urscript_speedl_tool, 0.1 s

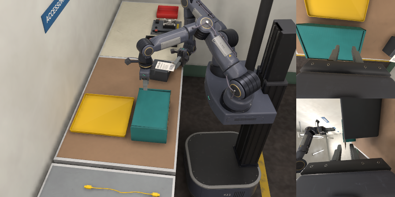R 164 1124 1547, -47 0 -88, 0 100 0, 25. L -14 1008 1217, 0 100 -1, 13 1 99, 38. Base. Camera 1199, 0 67 74, 100 0 0

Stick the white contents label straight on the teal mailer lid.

speedl(in_tool([0.000, 0.000, 0.000, 0.00, 0.00, 0.00]), a=5) # right
rq_move(255) # right
speedl(in_tool([0.000, 0.000, 0.000, 0.00, 0.00, 0.00]), a=5) # left
rq_move(166) # left
set_base([0.000, 0.000, 0.00])
